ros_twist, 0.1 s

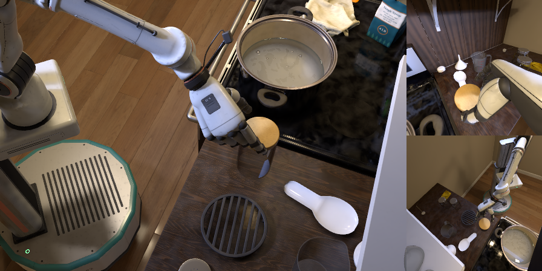R 606 -459 1114, 59 -10 -80, -16 -99 0, 74, tips 21 2 177, 21 132 178, 9 62 105, -14 57 94, -31 56 85. Camera 245 -961 2039, 21 49 -85, 92 -39 1

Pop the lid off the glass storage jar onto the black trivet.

twist: {linear: {x: 0.038, y: -0.002, z: -0.070}, angular: {x: 0.00, y: 0.00, z: 0.00}}
gripper: {position: 0.070}
thumb: {thumb_x: 0.000, thumb_y: -0.042, thumb_z: -0.010}
index: {index_x: 0.000, index_y: 0.032, index_z: -0.010}
middle: {middle_x: 0.000, middle_y: -0.010, middle_z: 0.010}
ring: {ring_x: 0.000, ring_y: 0.010, ring_z: 0.010}
little: {little_x: 0.000, little_y: 0.000, little_z: 0.010}
